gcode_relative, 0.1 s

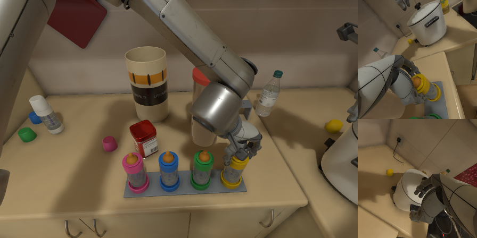R 505 -362 283, 0 0 -100, 26 -97 0, 49, tips 13 18 134, 26 84 135, 7 84 135, -11 44 71. L 453 -107 132, -1 0 -100, -61 79 1, 53, tips 13 -15 134, 26 -84 135, 6 -84 135, -11 -47 60. Base. Head 10 42. Camera 138 12 545, 73 12 -67, 17 -99 0

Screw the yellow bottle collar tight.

T1 G91 G1 X0.0 Y0.0 Z0.0 A0.0 B0.0 C0.0 S49.2
T2 G91 G1 X0.2 Y0.2 Z-0.5 A0.0 B-0.3 C11.1 S66.0
T2 M100 (index) 1.0 -0.7 0.0
T2 M100 (middle) 0.0 -2.8 -0.1
T2 M100 (ring) 0.0 2.0 3.0
